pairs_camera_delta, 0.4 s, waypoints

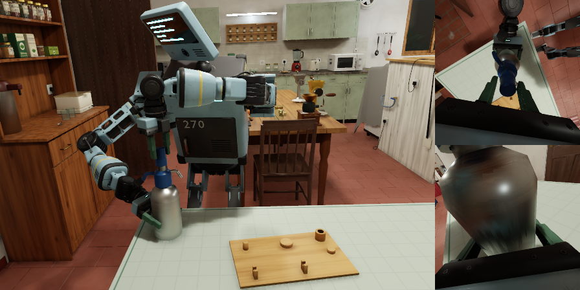R -166 245 1019, 82 42 -39, -53 29 -80, 96. L -181 25 949, 5 95 32, 67 -27 69, 42. Base. Camera 610, -4 -95 -31

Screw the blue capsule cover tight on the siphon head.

R: position x=+1 y=+0 z=+0 rotation rx=+0.0 ry=-0.5 rz=-0.1 grip=-16 | L: position x=-1 y=+0 z=+0 rotation rx=-2.4 ry=-48.4 rz=-16.2 | base forward=+0 left=+0 turn_left=+0.0
